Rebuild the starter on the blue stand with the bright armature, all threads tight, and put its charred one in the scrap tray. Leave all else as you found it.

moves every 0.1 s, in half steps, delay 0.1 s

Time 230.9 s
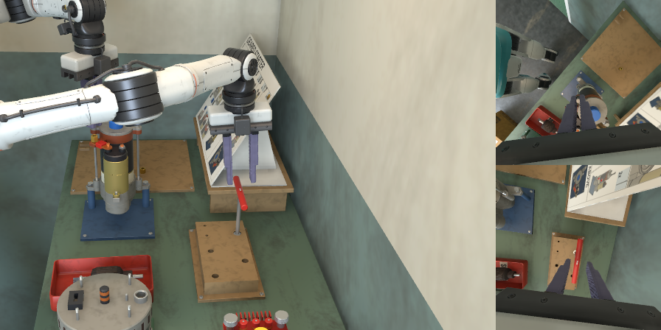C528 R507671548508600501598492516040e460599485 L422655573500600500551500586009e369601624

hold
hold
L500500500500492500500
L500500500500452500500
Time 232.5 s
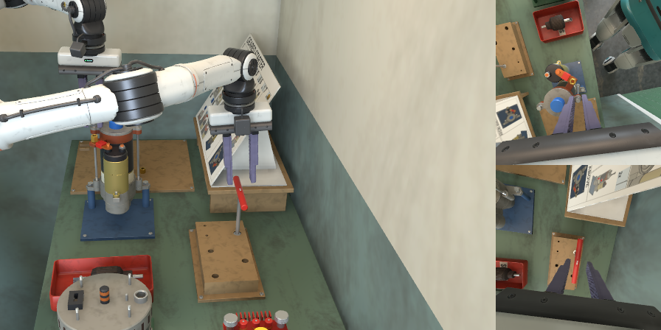C528 R507671548508600501598492516040e460599485 L422655573500600500402500479019e366590623

L500498500500384500500
L500500500500386500500
L500500500500386500500e493472492
L500500500500384500500
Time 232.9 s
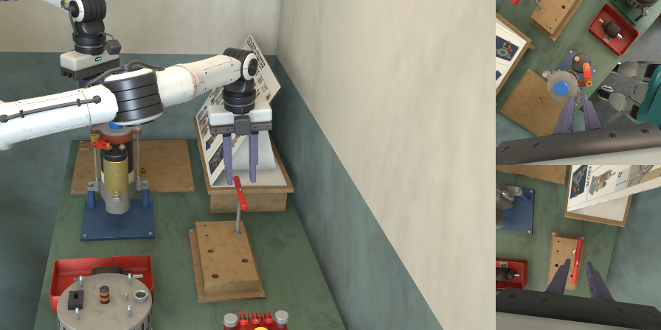C528 R507671548508600501598492516040e460599485 L422654573500600500453500412019e365586622

L500500500502384499500
L500500500502386499500
L500500500500386500500
L500500500500384500500e492470486
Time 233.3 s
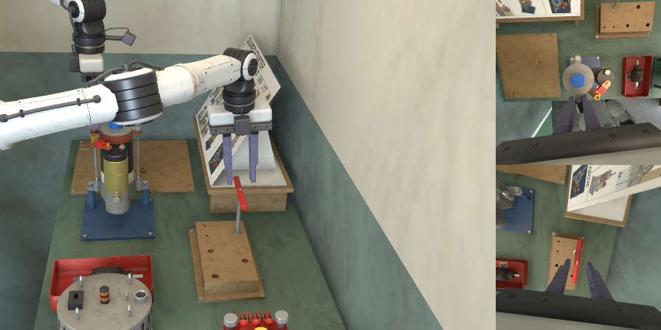C528 R507671548508600501598492516040e460599485 L422654573500600500538500407019e364580620

L500500500500384500500
L500500500500386500500
L500500500500394500481
L500500500500434500500
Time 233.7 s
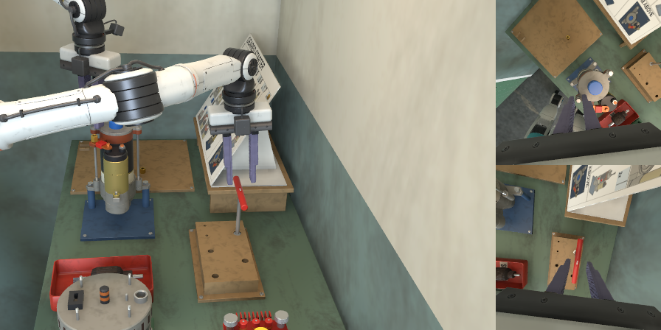C528 R507671548508600501598492516040e460599485 L422654573500600500595500470019e362574617

L499500498500476500500
L500500500
hold
hold
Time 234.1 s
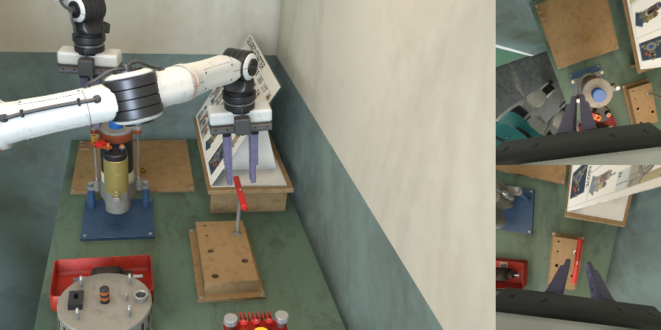C528 R507671548508600501598492516040e460599485 L422654573500600500600500499009e362572615

L498500501501508502500
L498500501501548502500
L500500500500592500500e504518511
L500500500500612500500
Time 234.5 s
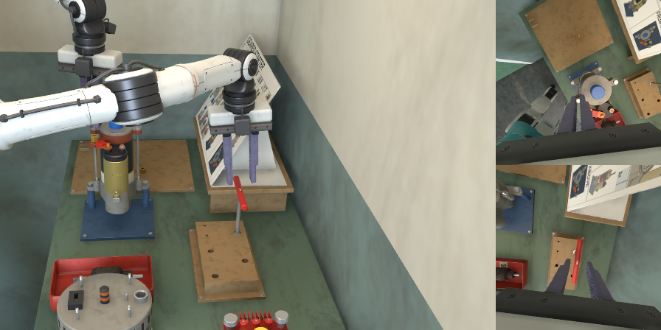C528 R507671548508600501598492516040e460599485 L422654573500600500597500474009e362573616

L500500500500616500500
L498500501500614500500
L498500501500614500500
L498500501498616501500
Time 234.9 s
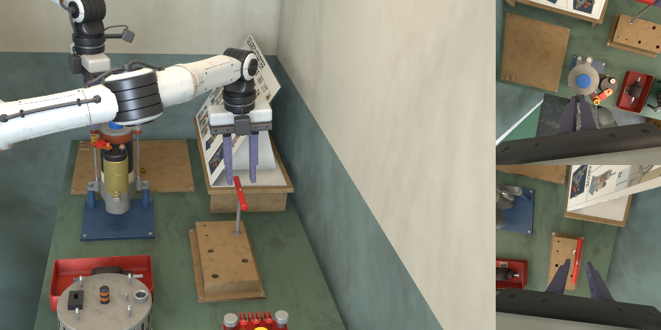C528 R507671548508600501598492516040e460599485 L422654573500600500543500410009e363579619

L500500500498616501500
L500500500500614500500e505520507
L500500500500614500500
L498500501500616500500
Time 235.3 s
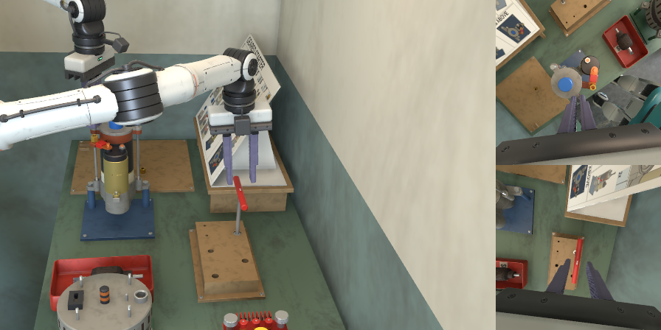C528 R507671548508600501598492516040e460599485 L422655573500600500458500409009e365585621

L498500501500616500500
L498500501500614500500
L500500500500614500500e507516502
L500500500500616500500
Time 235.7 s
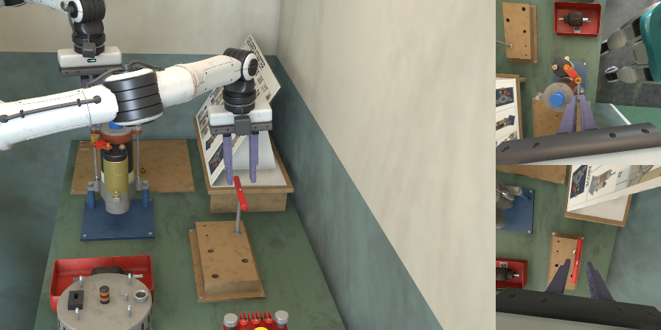C528 R507671548508600501598492516040e460599485 L422655573500600500404500473009e366590623

L500500500500616500500
L498500501500616500500
L498500501500614500500
L500500500501614502500
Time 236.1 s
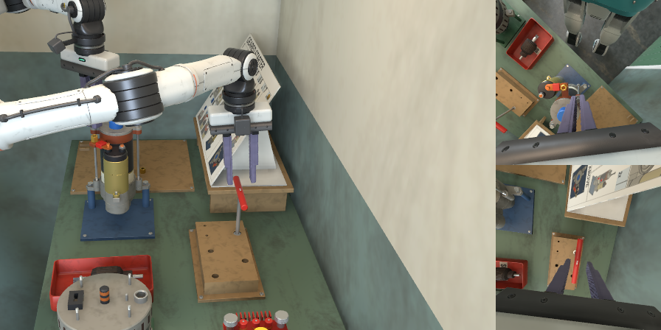C528 R507671548508600501598492516040e460599485 L422655573500600500418500557009e367594624

L500500500501616502500e503510501
L500500500500616500500
L500500500500616500500
L500500500500616500500
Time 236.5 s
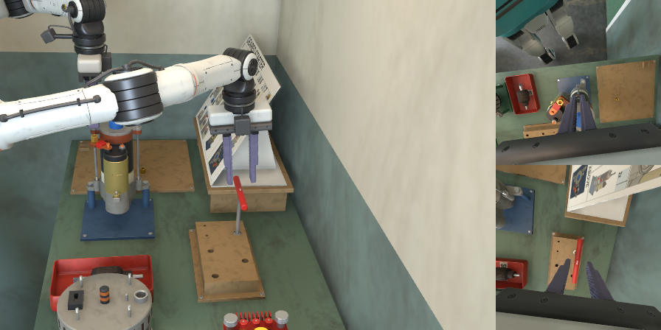C528 R507671548508600501598492516040e460599485 L422655573500600500491500600009e368597624

L500500500500606500500
L500500500500566500500
L500500500500524500500
hold
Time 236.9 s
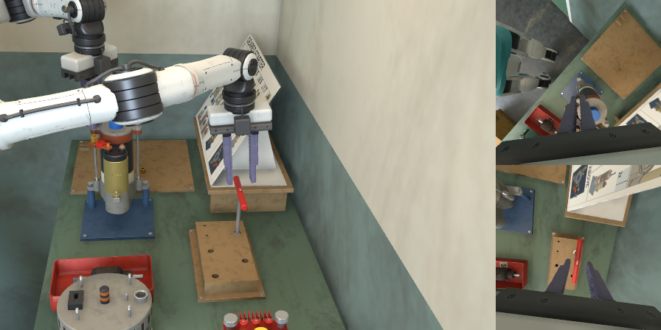C528 R507671548508600501598492516040e460599485 L422655573500600500551500586009e369601624

hold
L500500500500500500510
hold
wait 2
L500500500500492500500
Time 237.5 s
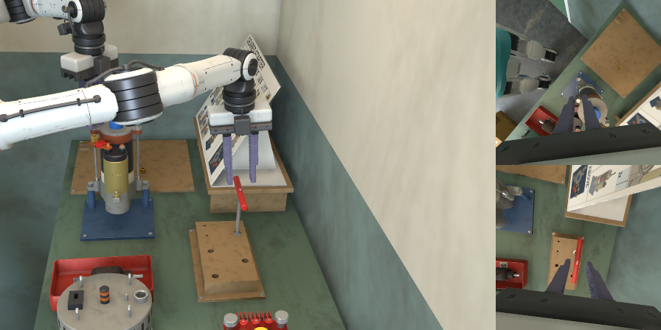C528 R507671548508600501598492516040e460599485 L422655573500600500551500586019e369601624

L500500500500452500500
L500500500500408500500e496484500
L500498500500388500500
L500498500500384500500
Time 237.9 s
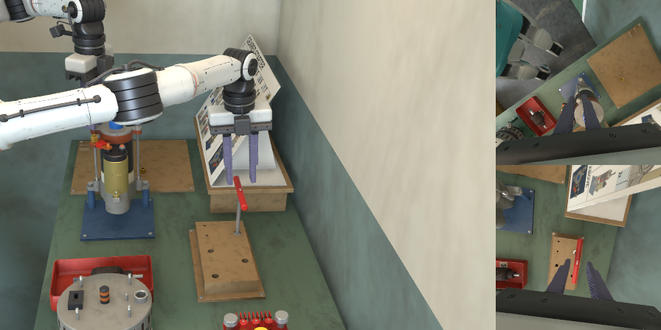C528 R507671548508600501598492516040e460599485 L422655573500600500518500598019e368599624

L500500500498384501500
L498500501500384500500
L500500500500386500500e495478498
L500500500500386500500
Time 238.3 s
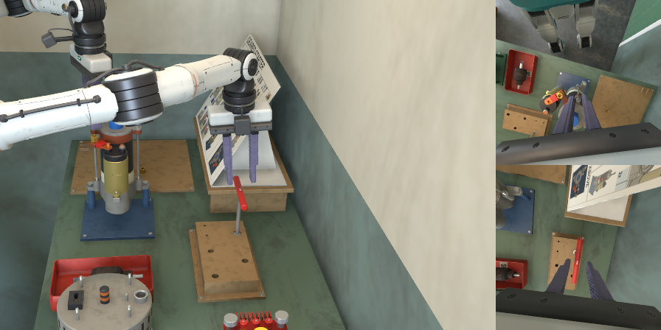C528 R507671548508600501598492516040e460599485 L422655573500600500436500577019e368596624

L500500500500384500500
L500500500500384500500
L500500500500386500500
L500500500500386500500e493474494
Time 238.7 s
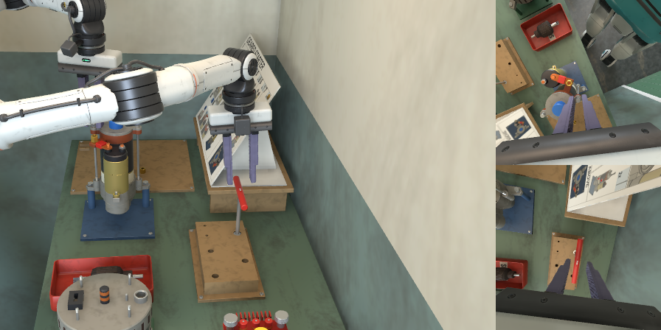C528 R507671548508600501598492516040e460599485 L422655573500600500400500500019e367592623

L500500500500384500500
L500500500500384500500
L500500500500386500500
L500498500500386500500
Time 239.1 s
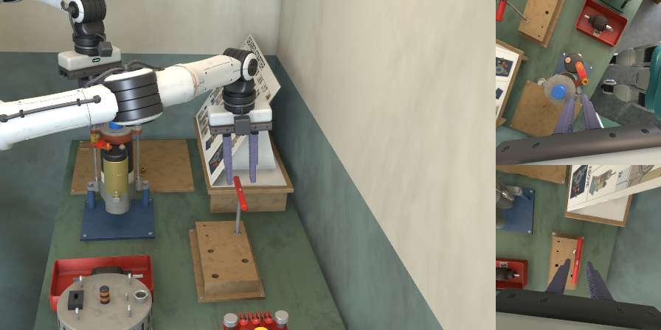C528 R507671548508600501598492516040e460599485 L422655573500600500435500424019e365587622

L500500500500384500500
L500500500502384499500e493470488
L500500500500386500500
L500500500500386500500
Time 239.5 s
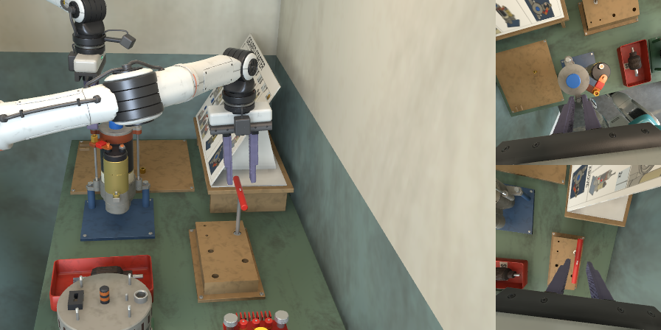C528 R507671548508600501598492516040e460599485 L422655573500600500517500401019e364582620

L500500500500384500500
L500500500500384500500e494466483
L500500500501386502500
L500498500501394502481
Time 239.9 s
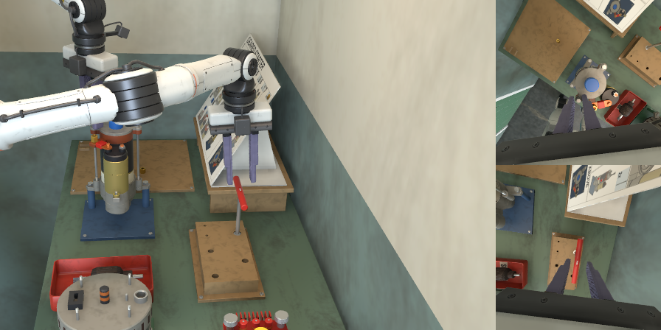C528 R507671548508600501598492516040e460599485 L422655573500600500586500450019e362576618

L500500500500432500500
hold
hold
L500500500500508500500
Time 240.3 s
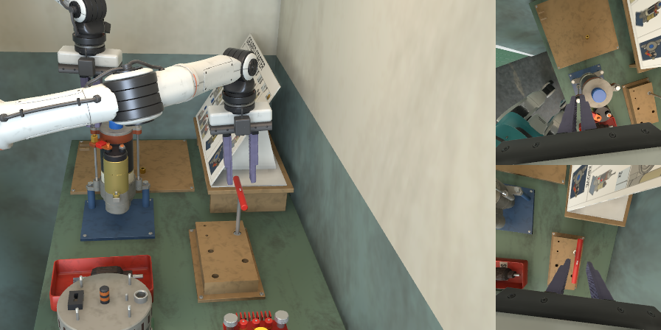C528 R507671548508600501598492516040e460599485 L422654573500600499600500499009e362572615

L500500500500546500500
L500500500500588500500
L500500500500606500500
L498500501500610500500
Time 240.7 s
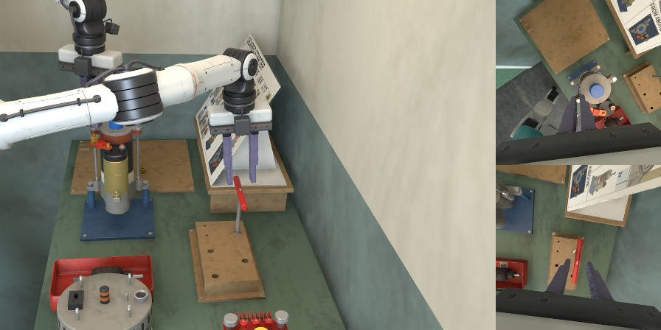C528 R507671548508600501598492516040e460599485 L422654573500600500594500465009e362575617

L498500501500610500500
L498500501500608500500
L498500501500608500500e504520509
L498500501498610501500
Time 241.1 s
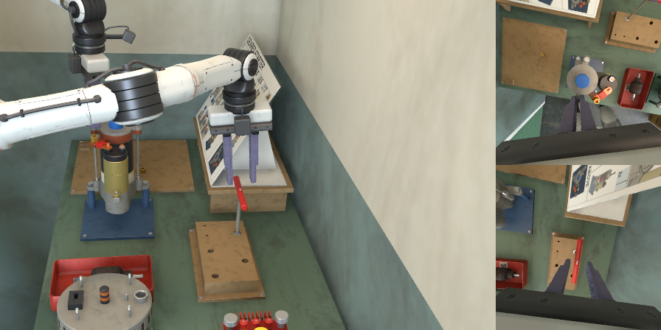C528 R507671548508600501598492516040e460599485 L422654573500600500538500408009e364581620

L498500501498610501500
L498500501500610500500
L498500501500610500500
L498500501500610500500e504518505
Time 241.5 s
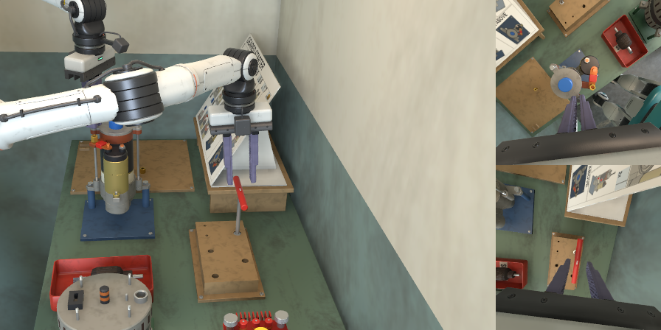C528 R507671548508600501598492516040e460599485 L422655573500600500457500410009e365586622

L498500501500610500500
L498500501500608500500
L498500501500608500500
L498500501500610500500
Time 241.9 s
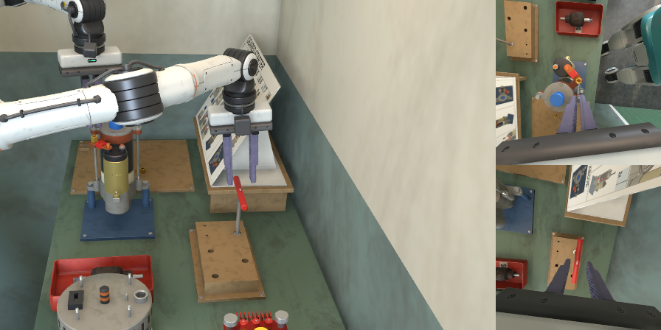C528 R507671548508600501598492516040e460599485 L422655573500600500404500470009e366591623

L498500501500610500500e503514503
L498500501500610500500
L500500500500610500500
L500500500500610500500
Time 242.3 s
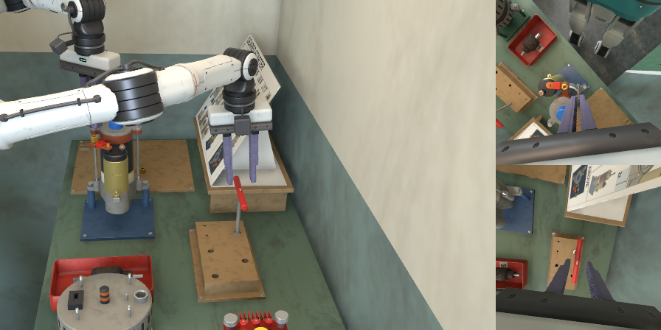C528 R507671548508600501598492516040e460599485 L422655573500600500414500551009e367594624

L500500500500610500500
L500500500500610500500
L500500500500610500500e504508499
L500500500500602500500
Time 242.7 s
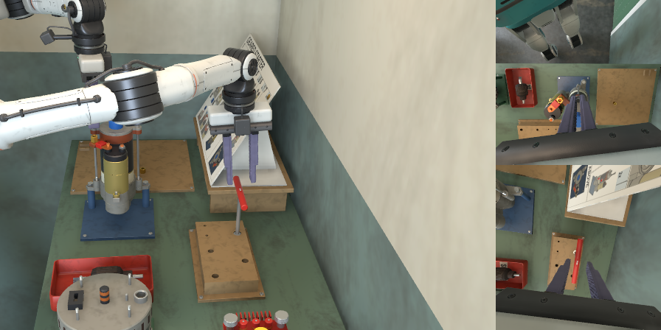C528 R507671548508600501598492516040e460599485 L422655573500600500479500598009e368599624

L500500500500564500500
L500500500500524500500
hold
hold
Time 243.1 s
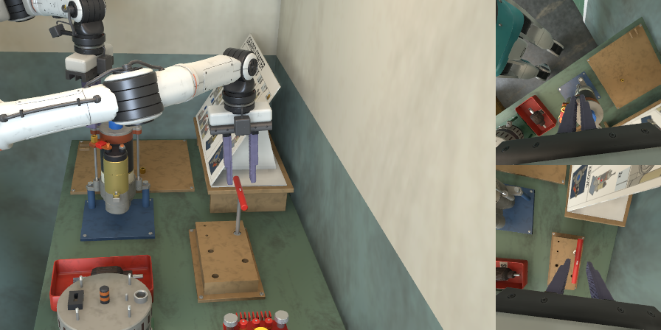C528 R507671548508600501598492516040e460599485 L422655573500600500527500596009e368600624

L500500500500500500510
hold
hold
hold
R500504500 L500496500
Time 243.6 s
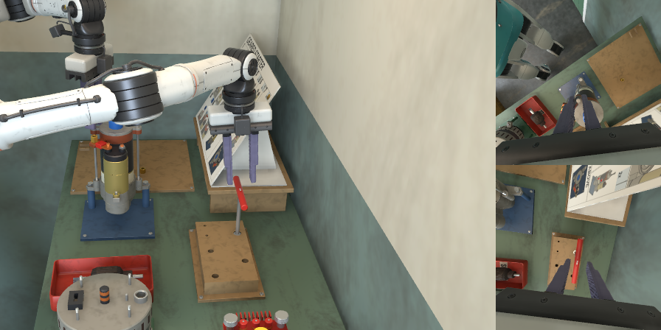C528 R507671548508600501598492516040e460599485 L422655573500600500528500596019e368600624

R502520499 L500476500
R503538497500500500497 L501454504500496500500
R502552495 L508450521500470500500
R501556497 L516462541500442500500
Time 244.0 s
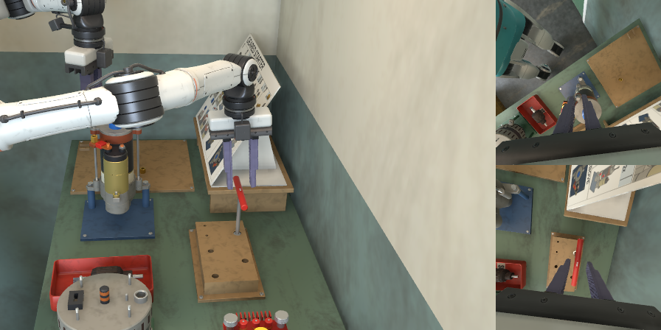C528 R508675548508600501598492516040e461601485 L422650573500600500527500596019e368597624

R500548500 L520480557500424500500
R501536502 L523494564501414502500
R500520500 L523500564501410502500
L523500564500410500500e486490508
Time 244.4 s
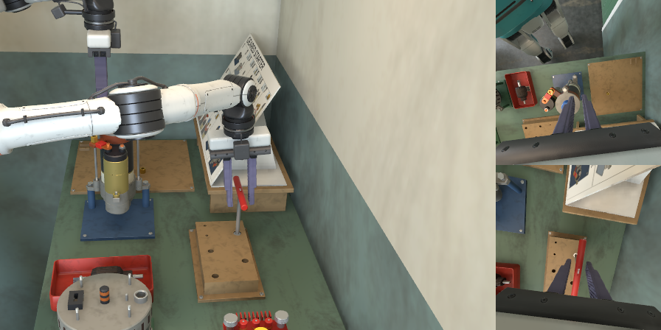C528 R508686547508600501598492516037e461606485 L426644584500600500473500596019e366594625

R500500500500500500497 L523500566502410499500e487486505
L523500564502410499500
L524504562502410499500
L523508560502410499500
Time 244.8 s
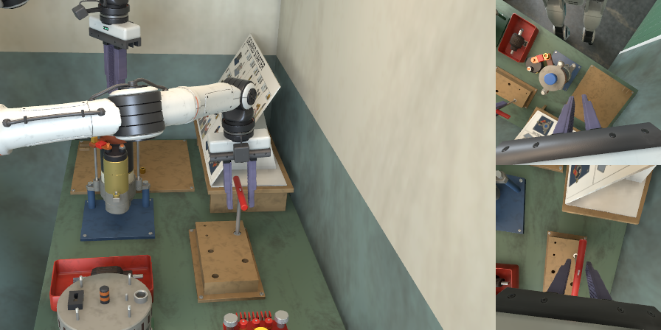C528 R508687547508600501598492516037e461606485 L431644598499600500418500557019e363592626

L519514555502410499500
L518520551502410499500
L518526547502410499500
L516532541500410500500
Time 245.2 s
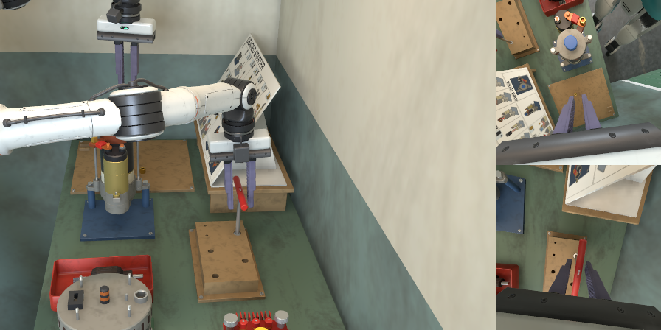C528 R508687547508600501598492516034e461606485 L435647611499600500400499492019e364593626

L513540534500410500500
L512544530502410499503
L509552524502410499500
L508560521502410499500
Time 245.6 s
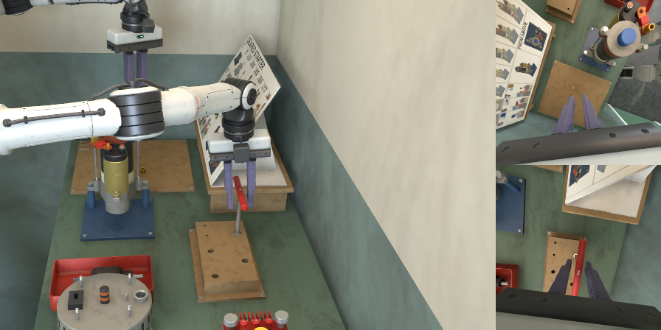C528 R508687547508600501598492516034e461606485 L438655619499600500428499431019e365597626

L505568518502410499500e500524506
L504572511502410499503e498522505
L503576507500410500500
L503576507500408500500
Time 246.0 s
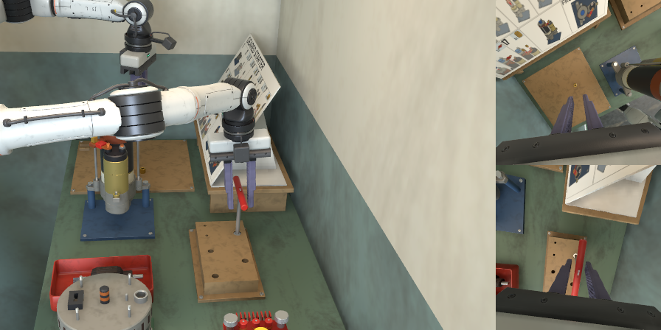C528 R508687547508600501598492516034e461606485 L440670623499600500488500401023e365602627

L503576507502408499500
L503576507502410499500
L503576507502412499500
L503572507502414499503
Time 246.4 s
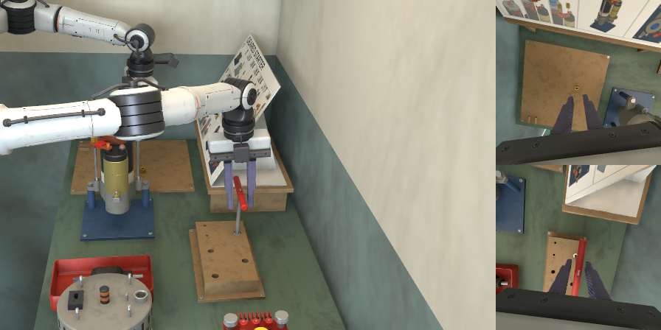C528 R508687547508600501598492516034e461606485 L440687624499600500554500416023e367610627

L502556506499432498500
R500500500500500500467 L501538504499452498500
L501520504502474499500
hold
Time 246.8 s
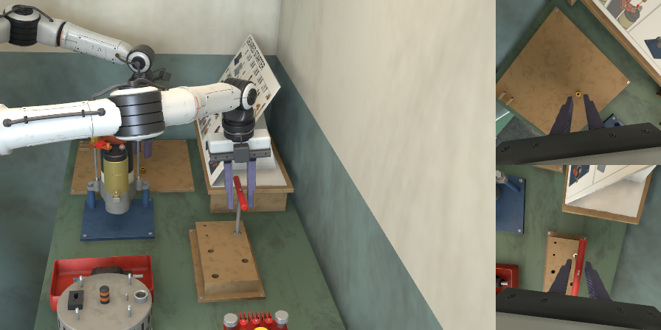C528 R508687547508600501598492516034e461606485 L441700626500600499589500454026e368616627

hold
hold
hold
hold
